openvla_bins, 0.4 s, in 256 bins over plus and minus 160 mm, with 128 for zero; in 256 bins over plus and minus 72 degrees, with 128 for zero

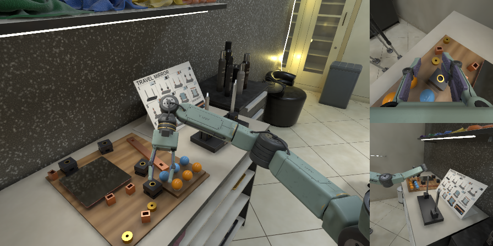R -77 171 750, -9 93 -35, -99 -12 -4, 48. Base. Camera 625, 1 -87 -50

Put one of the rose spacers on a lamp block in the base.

93 154 113 133 118 111 103 128 128 128
